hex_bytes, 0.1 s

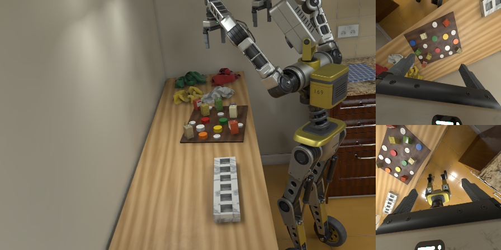R 352 456 2048, 0 100 0, 74 0 67, 110. L 80 494 1875, -1 100 -4, -72 -4 -69, 110. Base. Camera 974, -6 45 89, 99 13 0

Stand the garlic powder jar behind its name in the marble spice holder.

80080080080080080000076F78D8D87BE8137C0000800800800
